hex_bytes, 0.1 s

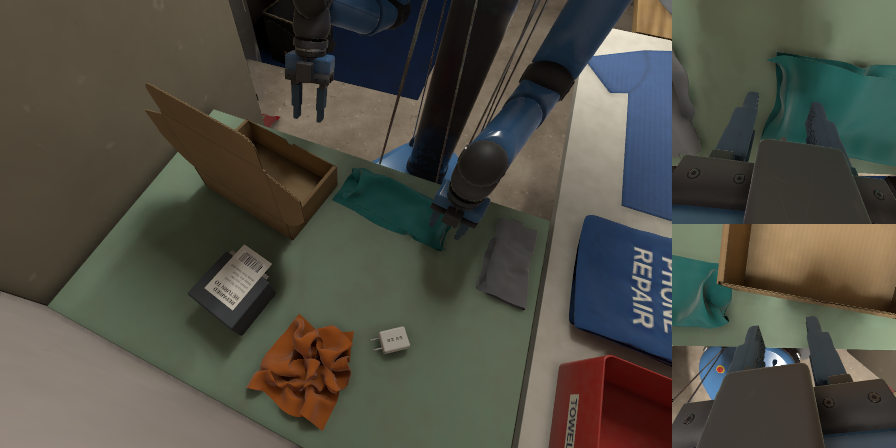R -75 552 579, -10 90 -41, -97 0 24, 44. L 231 668 346, 0 100 0, -85 0 53, 50. Base. Camera 702, -2 88 47, 100 2 0

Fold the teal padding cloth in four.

8008008008008008008927FC81F80180080080078A800800800
